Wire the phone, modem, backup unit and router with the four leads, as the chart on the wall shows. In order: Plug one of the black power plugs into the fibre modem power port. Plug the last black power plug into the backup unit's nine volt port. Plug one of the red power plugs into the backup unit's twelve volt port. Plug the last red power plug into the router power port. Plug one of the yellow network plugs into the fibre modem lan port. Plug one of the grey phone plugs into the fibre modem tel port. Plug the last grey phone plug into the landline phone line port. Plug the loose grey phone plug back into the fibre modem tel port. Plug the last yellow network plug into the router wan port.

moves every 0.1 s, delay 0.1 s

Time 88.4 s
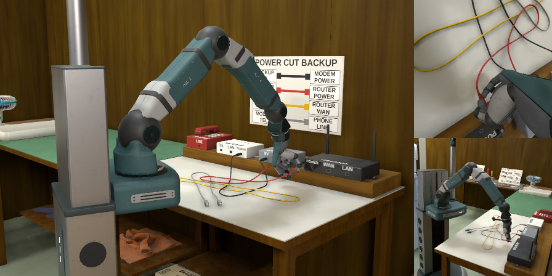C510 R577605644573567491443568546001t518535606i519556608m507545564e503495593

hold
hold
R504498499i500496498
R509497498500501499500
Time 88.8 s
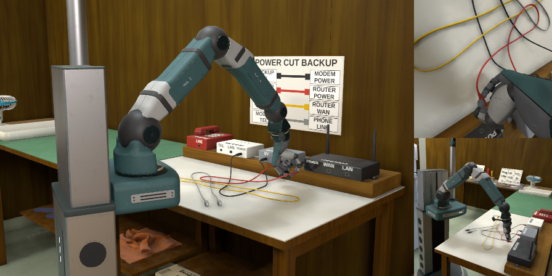C510 R578605644574567491443568546001t518535606i519556608m507545565e504495593

R514496497501502499500t500504498
R516496496501502499500m500500499
R516496497501502499500
R515496498
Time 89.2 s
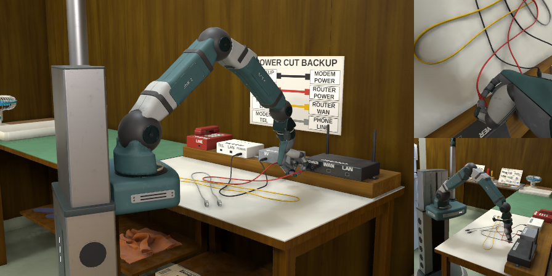C510 R584603643574566490446569548001t518535606i519556608m507545564e506496593

R511498501500501499500
R507499503
R504499502
R501500500500500500500
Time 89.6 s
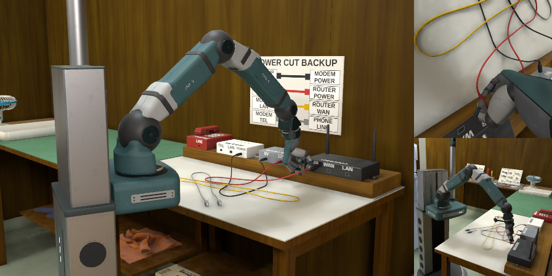C510 R588602643575566489446569549001t518535606i519556608m507545564e507498593

R500500500
R500500500
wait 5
R501500501
R502500502
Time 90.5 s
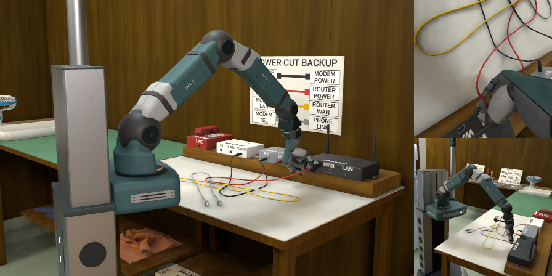C510 R588602643574566489446569549001t518535606i519556608m507545564e508498593

R502500502
R502500502
R502500502
R502500502
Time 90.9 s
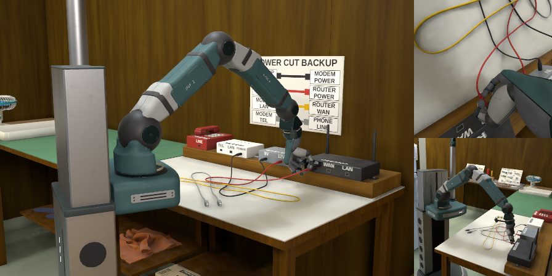C510 R589602644574566489446569549001t518535606i519556608m507545564e508499594

hold
hold
Rt500505498i501495497m500500499
Ri501494497
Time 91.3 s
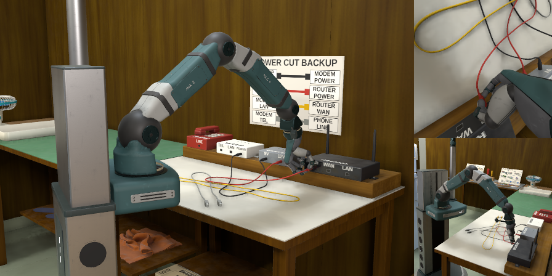C510 R589602644574566489446569549001t518535606i519556608m507545563e508499594

Rt500506497
Rt500507497i501493496
Rt501509496i502491495
R501499502t501514493i503487492m500500501
R502499503t501516491i503485490
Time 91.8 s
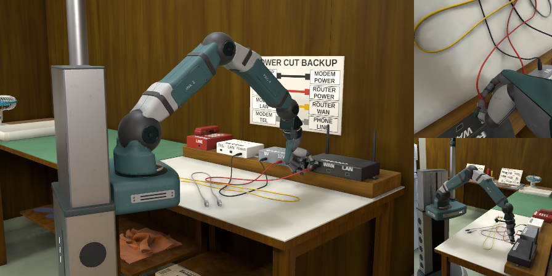C510 R589602645574566489446569549000t519535606i519556608m507545563e508499594

R502498503t501514492i503486491m499500500
R503498504t501516491i503485490m500500499
R504498504
R505498505
